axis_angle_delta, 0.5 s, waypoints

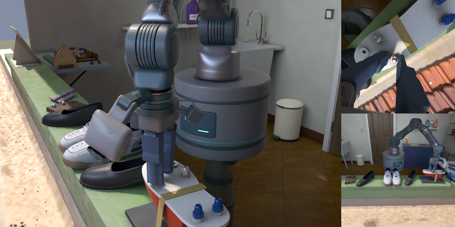R 628 221 144, 0 0 -100, 98 22 0, 23. Base. Camera 1060 598 470, -74 -59 -33, -62 79 -1

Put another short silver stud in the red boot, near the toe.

position: -1.0 -3.0 3.8; rotation: -0.21 0.58 0.79 1.0
base: 0.0 0.0 0.0
